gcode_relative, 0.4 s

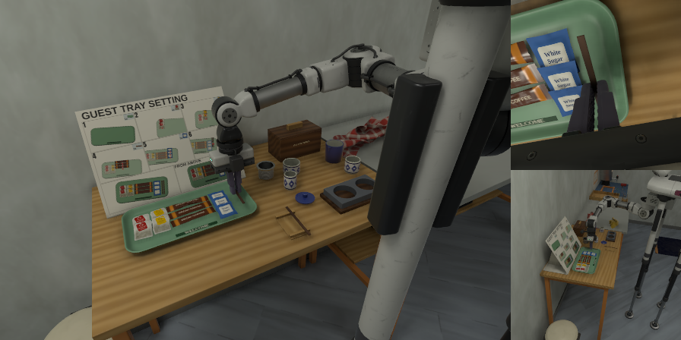R 562 339 46, -6 -1 -100, 29 -96 -1, 6. Base. Camera -126 359 523, 85 -10 -52, -14 -99 -5

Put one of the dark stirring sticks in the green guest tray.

G91 G1 X1.3 Y1.1 Z-26.6 A0.0 B0.0 C0.0 S5.4
